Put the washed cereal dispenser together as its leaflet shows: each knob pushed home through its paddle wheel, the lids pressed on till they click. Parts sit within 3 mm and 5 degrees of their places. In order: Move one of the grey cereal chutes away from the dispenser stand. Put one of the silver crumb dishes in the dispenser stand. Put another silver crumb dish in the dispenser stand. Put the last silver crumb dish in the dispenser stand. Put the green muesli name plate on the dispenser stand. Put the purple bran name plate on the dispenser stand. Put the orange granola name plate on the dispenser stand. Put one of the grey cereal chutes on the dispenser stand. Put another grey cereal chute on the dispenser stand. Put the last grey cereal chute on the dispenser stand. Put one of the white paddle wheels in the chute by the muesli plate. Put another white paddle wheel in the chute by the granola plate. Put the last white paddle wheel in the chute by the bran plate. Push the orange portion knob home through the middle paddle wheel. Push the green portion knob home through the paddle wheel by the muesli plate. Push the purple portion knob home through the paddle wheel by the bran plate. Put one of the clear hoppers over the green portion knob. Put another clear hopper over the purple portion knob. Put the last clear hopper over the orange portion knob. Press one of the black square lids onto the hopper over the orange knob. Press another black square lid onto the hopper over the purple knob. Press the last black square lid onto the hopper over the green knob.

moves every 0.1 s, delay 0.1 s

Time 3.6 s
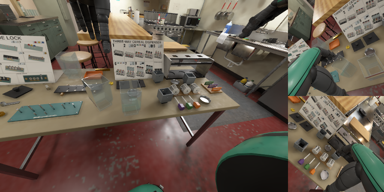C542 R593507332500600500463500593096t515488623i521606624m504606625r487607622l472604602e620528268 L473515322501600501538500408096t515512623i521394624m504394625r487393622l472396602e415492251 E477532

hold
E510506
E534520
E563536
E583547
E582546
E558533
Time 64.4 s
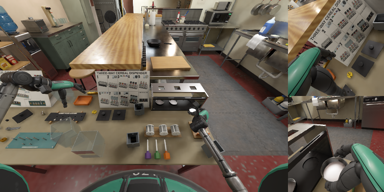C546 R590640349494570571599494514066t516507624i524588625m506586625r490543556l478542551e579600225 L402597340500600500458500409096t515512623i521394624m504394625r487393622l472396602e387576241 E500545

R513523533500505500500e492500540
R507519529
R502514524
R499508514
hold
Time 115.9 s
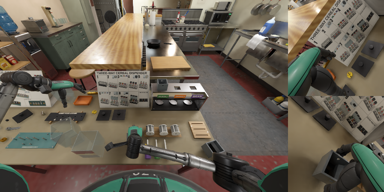C546 R482644303500600499489501599080t515500624i524594626m506594626r490540566l478539560e570597259 L402596340500600500458500409096t515512623i521394624m504394625r487393622l472396602e387576241 E500545

Rt500504500i500498500m500498500
Rt500509500i500492500m500492500
Rt500513500i500489500m500489500
Rt500512500i500489500m500488500
Rt500500501i500499500m500497500
Rt500505500i500499500m500499499r500500499l500500499
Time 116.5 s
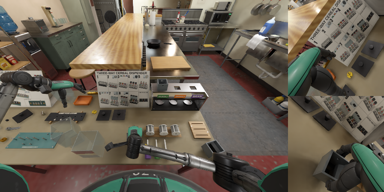C546 R483644303500600499489501599061t515509624i524585626m506585626r490540566l478539560e570597259 L402596340500600500458500409096t515512623i521394624m504394625r487393622l472396602e387576241 E500545

Rt501513499i500497500m500497499r500500497l501500497
Rt501517499i499495500m500495499
Rt501514499i499494500m500493499r500500497l501501497
Rt501516498i499491499m500491498r500500497l501501497
Rr500500497
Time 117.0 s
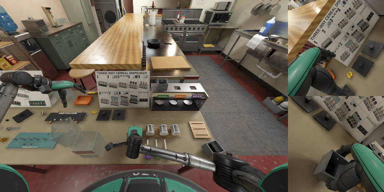C546 R483644303500600499489501599059t515511625i523586626m506586625r490540563l479539557e570597259 L402597340500600500458500409096t515512623i521394624m504394625r487393622l472396602e387576241 E500545

Rm500491499r500500497l500500498
Rt500516498i500492500r500501497l500500498
R500498499
R500488500r500501498l500501498e502497505
R501476501e503495508
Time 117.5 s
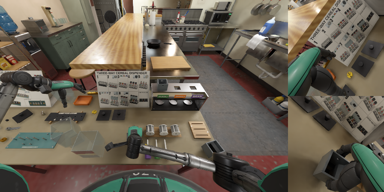C546 R483644303500600499489501599059t515511624i524585625m507585625r490541558l479540553e570597259 L402597340500600500458500409096t515512623i521394624m504394625r487393622l472396602e387576241 E500545

R508467507
R516465513r499501499l500501499
R527466522500501500500
R533468527
R537470530500502500500
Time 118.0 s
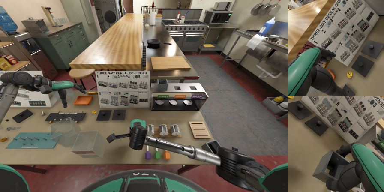C546 R489630307499600499489501599059t515511624i524585625m507585625r490542557l478541551e575593263 L402597340500600500458500409096t515512623i521394624m504394625r487393622l472396602e387577241 E500545

R537470530
R537470530500502500500e526482509
R536470529
R537470530501501500500
R537469530501501500500
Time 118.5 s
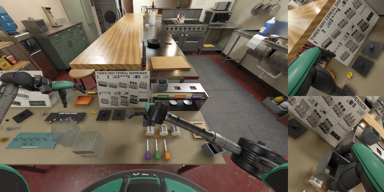C546 R507614323499600499492501600059t515511624i524585625m507585625r490542557l478542551e588585267 L402597340500600500458500409096t515512623i521394624m504394625r487393622l472396602e387576241 E500545

R537470530500502500500
R537470530500502500500
R537470530500502500500
R537470530
R536472531501502500500t502516499r500501499
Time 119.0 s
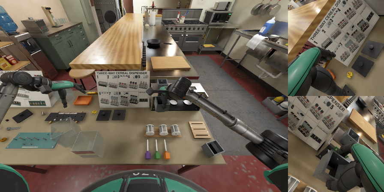C546 R526599338498600499495501600059t515511624i524585625m507585625r490542557l478542551e597576269 L402597340500600500458500409096t515512623i521394624m504394625r487393622l472396602e387576241 E500545

R537475534
R536481537500502500500
R535488541500502500500e503486510
R532495544
R530501546501502500500
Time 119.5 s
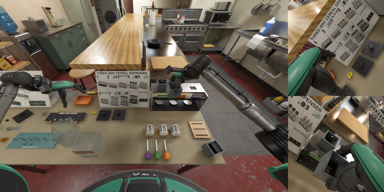C546 R545589356498600499497501600059t516510625i524585625m507585625r490543556l478542551e601568273 L402597340500600500458500409096t515512623i521394624m504394625r487393622l472396602e387576241 E500545

R528505547
R527508547501502500500
R525510546
R522513542
R516517532502501500500
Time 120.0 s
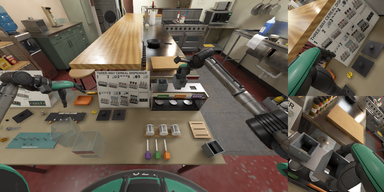C546 R559591380498600499500501600059t516510625i524585625m507585625r490543556l478542551e595564281 L402596340500600500458500409096t515512623i521394624m504394625r487393622l472396602e387576241 E500545

R508520519
R503515508501501499500
hold
Rt500517498
R499500499
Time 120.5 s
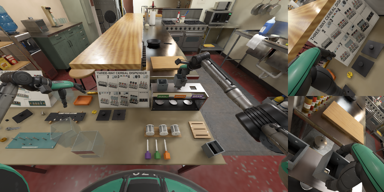C546 R564599389498600500501500600059t516510625i524585625m507585625r490543556l478542551e590564285 L402597340500600500458500409096t515512623i521394624m504394625r487393622l472396602e387576241 E500545

hold
hold
R499504499499499500500
R498508498499498499500
R498510498
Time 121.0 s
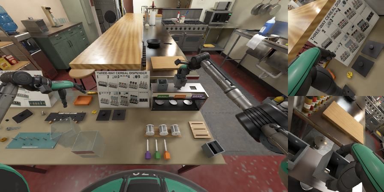C546 R564599389498600500501500600059t515511625i524585625m507585625r490543556l478542551e590564285 L402596340500600500458500409096t515512623i521394624m504394625r487393622l472396602e387576241 E500545

R499509499
R500510500499500500500
R500511500
R500514500
R500513500
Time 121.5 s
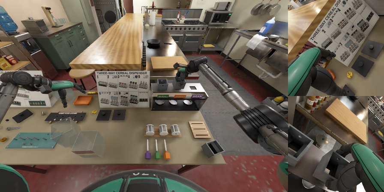C546 R563605389499600498499502600059t515510624i524585625m507585625r490543556l478542551e589566285 L402596340500600500458500409096t515512623i521394624m504394625r487393622l472396602e387576241 E500545

R500508499
R500502499
hold
hold
Rt500512499i500494500m500494499
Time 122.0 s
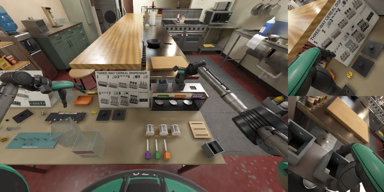C546 R563608389499600498499502600059t515510624i524585625m507585625r490543556l478542551e588567284 L402596340500600500458500409096t515512623i521394624m504394625r487393622l472396602e387576241 E500545

Rt500504500i500498500m500498500
Rt500499500i500501500m500501500
Rt500499500i500501500m500501500
Rt500499500i500502500m500502500
Rt500498500i500502500m500502500
Rt500494500i500505500m500505500r500499501l500499501
R500500500t500493500i500505500m500505500r500499502
Rr500498506l501498505
Rr500499504l501499504
hold
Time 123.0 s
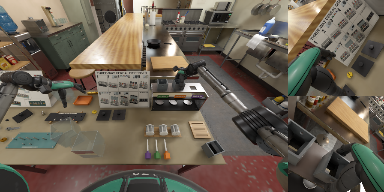C546 R563609389499600498499502600075t515502625i524592625m507592625r490541559l478540553e588567284 L402596340500600500458500409096t515512623i521394624m504394625r487393622l472396602e387576241 E500545

Rr500500502l500500502
hold
Rr500500502l500500502
Rr500500502
Rr500500502l501500502
Rr500500502e495505499
Re488512499
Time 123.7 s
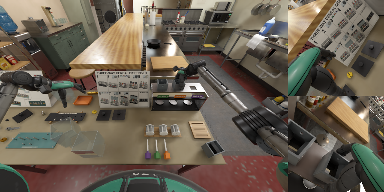C546 R563609389499600498499502600076t515501624i524592625m507592625r490541565l479539558e588567284 L402596340500600500458500409096t515512623i521394624m504394625r487393622l472396602e387576241 E500545

R499500500l500500501e483516498
Re480517499
Re479515499
Re477514499
Re478512499
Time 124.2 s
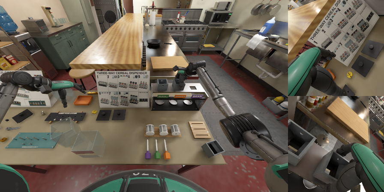C546 R563609389498600498499502600076t515501624i524592625m507592625r490541566l478539560e580574284 L402597340500600500458500409096t515512623i521394624m504394625r487393622l472396602e387576241 E500545

hold
hold
hold
R501483500
R501467498t500498500i500502500m500502500
